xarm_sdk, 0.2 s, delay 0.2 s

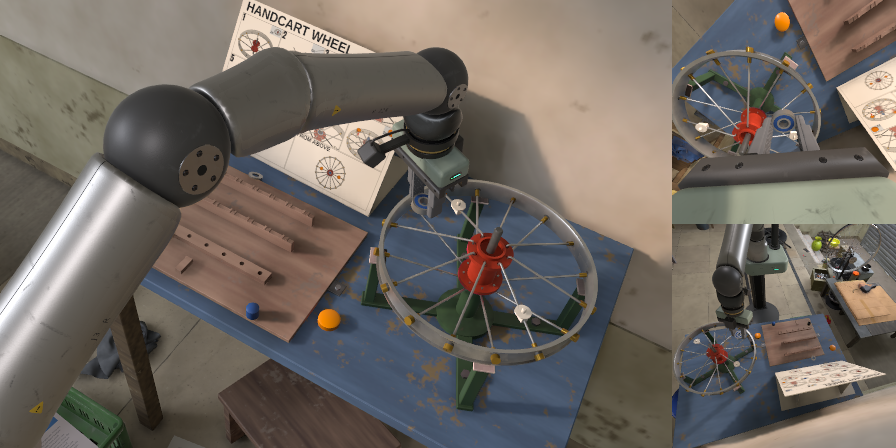R 707 -179 230, 15 -8 -99, 50 87 0, 32. Camera 37 -334 916, 61 26 -75, 48 -87 9
arm.set_servo_cartesian([707.2, -179.3, 229.9, 179.9, 9.8, 150.3])
arm.set_gripper_position(250)

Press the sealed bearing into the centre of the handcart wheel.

arm.set_servo_cartesian([725.5, -267.4, 245.9, 179.9, 10.0, 150.3])
arm.set_gripper_position(172)
